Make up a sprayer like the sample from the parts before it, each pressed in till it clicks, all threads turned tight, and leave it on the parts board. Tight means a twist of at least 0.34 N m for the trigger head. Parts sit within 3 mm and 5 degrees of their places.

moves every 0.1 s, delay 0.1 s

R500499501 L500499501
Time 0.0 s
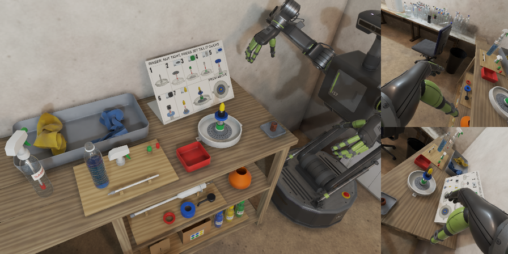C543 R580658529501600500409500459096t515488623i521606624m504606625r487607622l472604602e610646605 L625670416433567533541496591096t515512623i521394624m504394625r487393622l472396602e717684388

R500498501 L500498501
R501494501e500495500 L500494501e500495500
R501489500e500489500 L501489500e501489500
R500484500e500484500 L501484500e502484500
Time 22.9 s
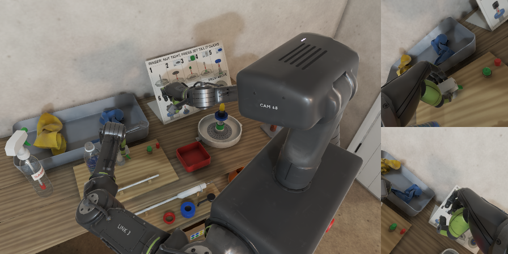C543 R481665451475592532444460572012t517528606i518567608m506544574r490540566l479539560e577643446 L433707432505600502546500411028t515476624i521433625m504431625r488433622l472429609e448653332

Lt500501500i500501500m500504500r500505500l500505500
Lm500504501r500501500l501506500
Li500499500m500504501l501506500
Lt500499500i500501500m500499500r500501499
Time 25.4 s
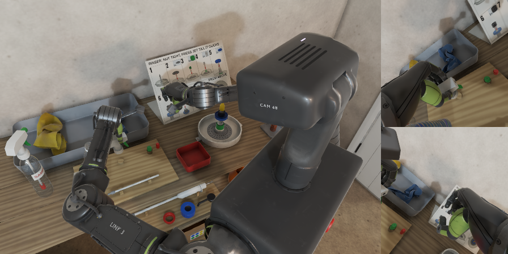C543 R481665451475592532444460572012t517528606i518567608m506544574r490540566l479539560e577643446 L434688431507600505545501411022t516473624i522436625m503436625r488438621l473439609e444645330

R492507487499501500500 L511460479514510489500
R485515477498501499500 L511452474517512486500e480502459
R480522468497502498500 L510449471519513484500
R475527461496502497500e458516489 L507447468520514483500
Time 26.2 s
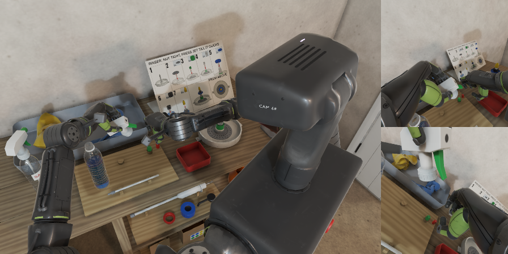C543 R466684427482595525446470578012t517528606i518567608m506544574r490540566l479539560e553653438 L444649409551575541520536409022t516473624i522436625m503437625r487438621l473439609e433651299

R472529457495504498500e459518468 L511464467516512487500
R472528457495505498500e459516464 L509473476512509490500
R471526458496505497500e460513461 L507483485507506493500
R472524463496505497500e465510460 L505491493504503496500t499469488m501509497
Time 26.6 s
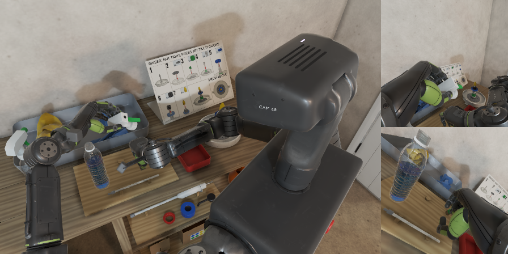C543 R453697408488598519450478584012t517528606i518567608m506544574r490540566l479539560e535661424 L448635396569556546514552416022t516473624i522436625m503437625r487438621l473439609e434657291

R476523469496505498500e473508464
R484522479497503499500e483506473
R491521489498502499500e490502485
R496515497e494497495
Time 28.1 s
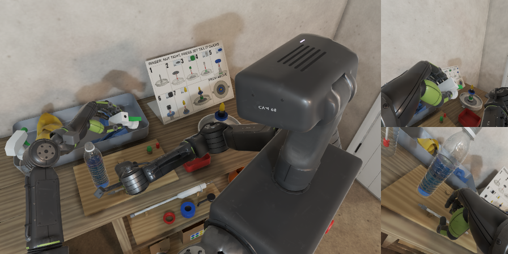C543 R443712396493599514455484588012t517528606i518567608m506544574r490540566l479539560e522664408 L449634396571554546514554417022t516473624i522436625m504436625r487437621l473439610e435658290

hold
R502502501
R502506502
R502512504
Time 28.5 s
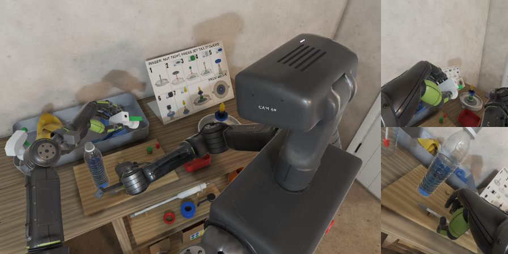C543 R443713396493599514455484588012t517528606i518567608m506544574r490540566l479539560e522664408 L449634396571554546514554417022t516473624i522436625m504436625r487437621l473439610e435658291

R501516505
R501516505
R501513503
R501509502
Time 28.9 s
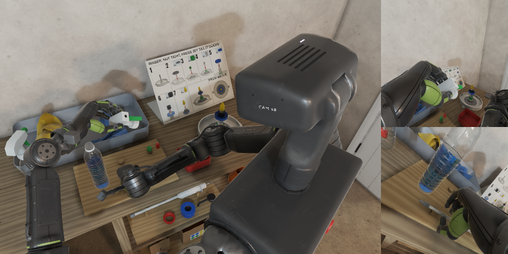C543 R443719398493599514455484588012t517528606i518567608m506544574r490540566l479539560e524667407 L449634396571554546514554417022t516473624i522436625m504436625r487437621l473439610e435658291

R501505501
hold
hold
Rt500505500i500495500
hold
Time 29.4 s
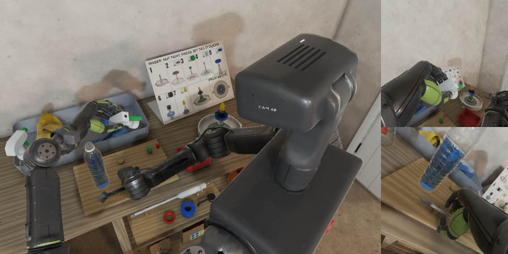C543 R443722399493599514455484588012t517528606i518567608m506544574r490540566l479539560e524668407 L449634396571554546514554417022t516473624i522436625m504436625r487437621l473439610e435658290

Ri500495500 Lt498469488i498520492m501510496r501504499l501501499
Ri500495500
Ri500495500
Rt500501500i500495500
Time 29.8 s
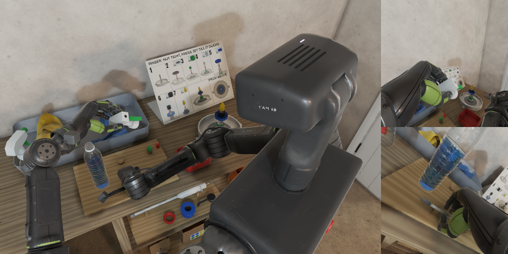C543 R443722399493599514455484588005t517533606i518561608m506543574r490540566l479539560e524668407 L449634396571554546514554417022t515473624i521436625m505436625r488437622l473440609e435658290

Rt501503500i501495500
Ri501495500
Rt500504500i501495499
Ri500496499
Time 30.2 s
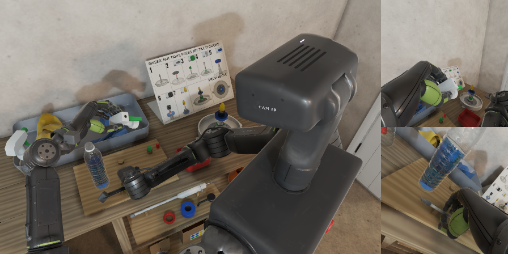C543 R443722399493599514455484588000t518535606i519555608m506543574r490540566l479539560e524668407 L449634396571554546514554417022t515473624i520436625m505436625r488437622l473440609e435658290

Rt500499499i500499499
Rt500502498i500496498m500500499r500500499l500500499
Rt501506496i502493496m500500497r500500497l500500497
Rt501508496i502491495l501500497
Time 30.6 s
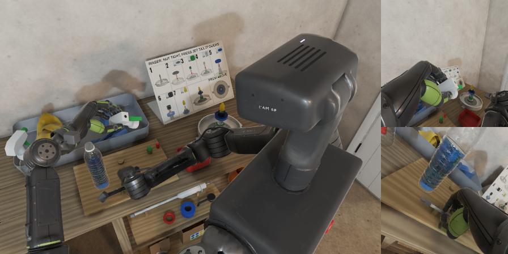C543 R443722399493599514455484588000t518536606i519554608m506543574r490540566l479539560e524668407 L449634396571554546514554417022t515473624i520436625m505436625r488437622l473440609e435658291

Rm500500497r500500497
R501497499t500509496i500491495m500500497r500500497l501501498
R501495499m500500497l501500498 Lt500469488i500519493r500505498
R501492499t500508496i499491494m500500497r500500497l500500498
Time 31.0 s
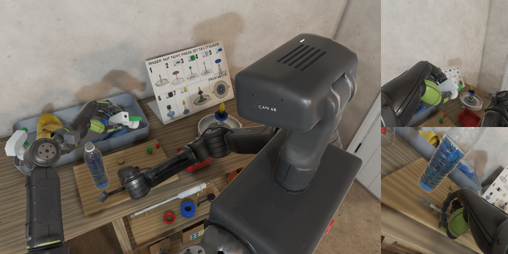C543 R443722399493599514456484588000t518537606i522552608m506543570r490540562l479540556e524668407 L449634396571554546514554417022t515473624i520436625m505436625r488437622l473440609e435658291

R502489499m500500497r500500497l500500498
R502486501 Ll499500500
R501484501m500500497r500501498l500501498e497491505
R501482501
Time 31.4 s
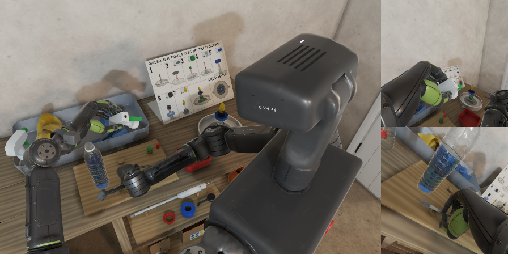C543 R443718399493599514455484588000t517537606i519552608m506544567r491540559l479540554e524666408 L449634396571554546514554417022t515473624i521436625m505436625r488437621l473440609e435658290

R501481500
R502484500t503509496m500501498r499501498l500501498
R502489500
R502494501
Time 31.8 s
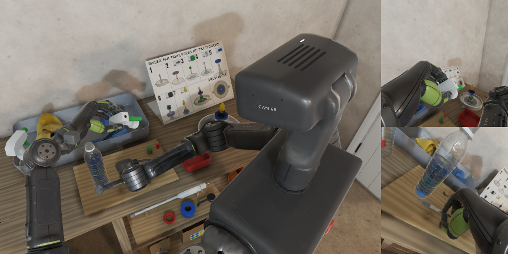C543 R443711399493599514455484588000t517537606i519552608m506544564r490541557l479541552e523663410 L449634396571554546514554417022t515473624i521436625m505436625r488437622l472440609e435658290

R501497500m500501499r500502499
Lt501469488l500501500
hold
R502498501
R506495502498499501500
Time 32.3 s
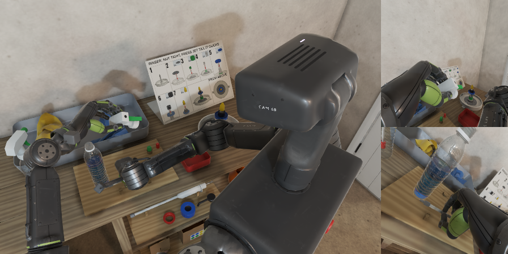C543 R443709399493599514455484588000t518537606i519552608m506545562r490543556l478541551e523663410 L449634396571554546514554417022t515473624i521436625m505436625r488437621l472440609e435658290

R512491504495498502500
R522485507490496503500
R532478511486495504500e536499536
R540472514483493505500e548497541
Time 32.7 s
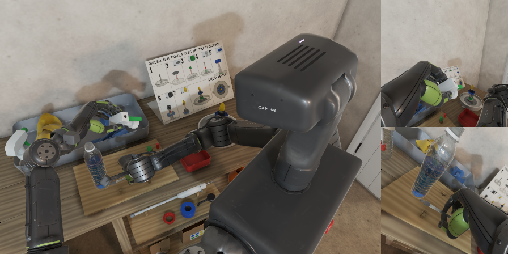C543 R448706400490599506453490588000t518537606i519552608m506545562r490543556l478541551e528663416 L449634396571553546514554417022t515473624i521436625m505436625r488437621l472440609e435658291

R545469516480491506500e559496541
R548467516479491506500e565494537
R548466516479491506500 L502500499
R547467516478490506500 L505504496500499499500
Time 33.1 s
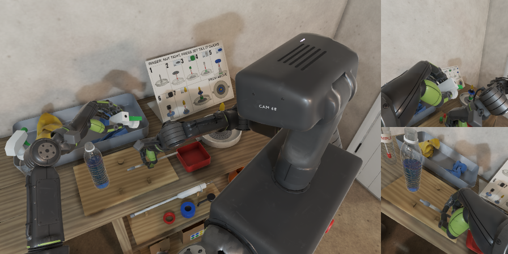C543 R465693406483596478443508582000t518537606i519552608m506545562r490543556l478541551e552661434 L449634396571554546514554417022t515473624i521436625m505436625r488437621l472440609e435658290

R546468516479490507500 L508511492500498498500
R541469512481492506500 L513519487500496496500
R532471508483493505500 L516523484501495495500
R519477503488495504500 L514520485501496496500
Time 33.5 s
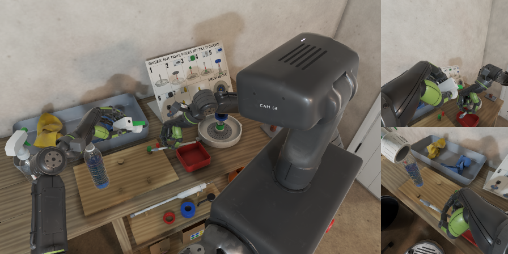C543 R484679411479584449432525569000t518537606i519552608m506545562r490543556l478541551e580656442 L453638393571551549518553417022t515473624i521436625m505436625r488437621l472440609e437662285

R509483500492496502500 L510515490501498497500
R501490498 L505507495
R497494498 L502502498
hold
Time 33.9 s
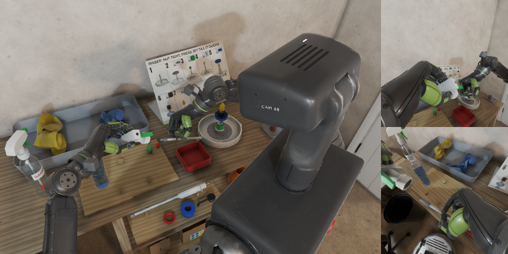C543 R489671411480576438427531561000t518537606i519552608m506545562r490543556l478541551e587653443 L457645389571547552524554419022t515473624i521436625m505436625r488437621l472440609e441667277

Lt502469489l501501500
hold
hold
R501499499
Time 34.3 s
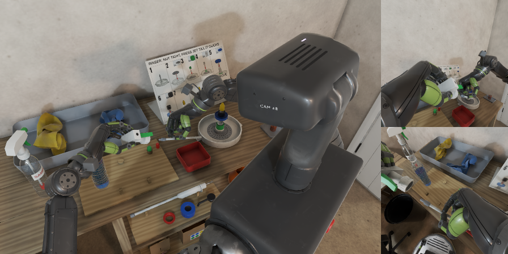C543 R488671411480576438427531561000t518537606i519552608m506545562r490543556l478541551e586653443 L457645389571547552524554419022t516474624i521436625m505437625r488437621l473441609e441667277

hold
R500499498 L499499499
hold
hold
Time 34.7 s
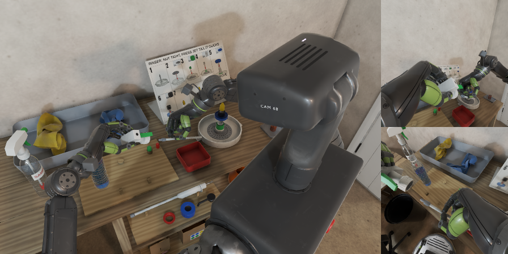C543 R488671410480576438427531561000t518537606i519552608m506545562r490543556l478541551e586653443 L457645389571547552524554419022t516474624i521437625m505437625r488437621l473441609e441667277

hold
R498498499500500501500
R494497498
R489495498500499501500
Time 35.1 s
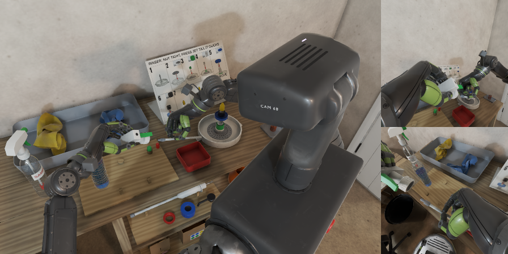C543 R488671410480575438427530561000t519537606i519552608m506545562r490543556l478541551e586653443 L457645389571547552524554419022t516474624i521437625m505437625r488437621l473441609e441667277

R485494498500498501500
R485493496
R487492495500500501500
R490492495500500501500
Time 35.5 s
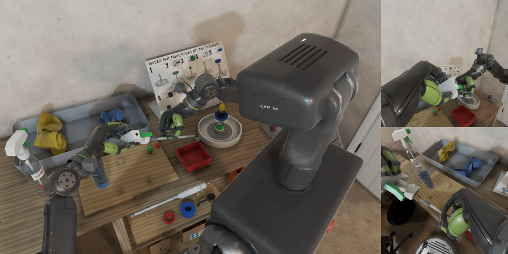C543 R481669409480575437425530559000t519537606i519552608m506545562r490543556l478541551e579654443 L457645389571547552524554419022t516474624i521437625m505437625r488437621l473441609e441667277

R492493494
R493494494 L501499499
R494495494t500509495
R494495494
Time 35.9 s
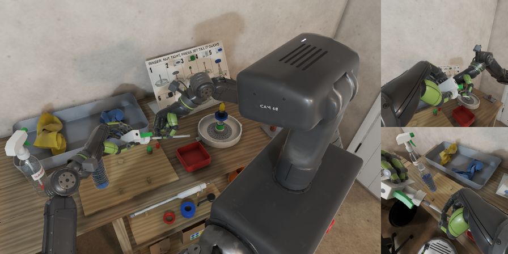C543 R478666407480575437425529559000t519537606i519552608m506545562r490543556l478541551e574654442 L457645389571547552524554419022t516474624i521437625m505437625r488437621l473441609e441667277

R495495494
R496495496
R498496497
hold
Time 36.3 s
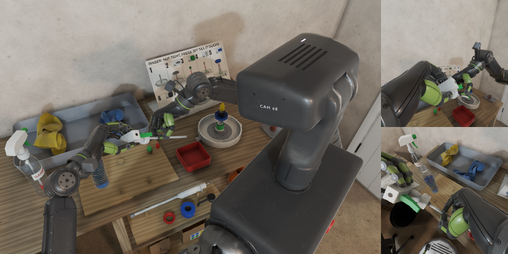C543 R475664405480575437425529559000t518537606i519552608m506545562r490543556l478541551e570653442 L457645389571547552524554419022t516474624i521437625m505437625r488437621l473441609e441667277

hold
R501499499
hold
Rt501511494i502490493m500500501
Rt502516490i504485489l500500501
Rt502517489i504484488
R499497498t502518489i504483488
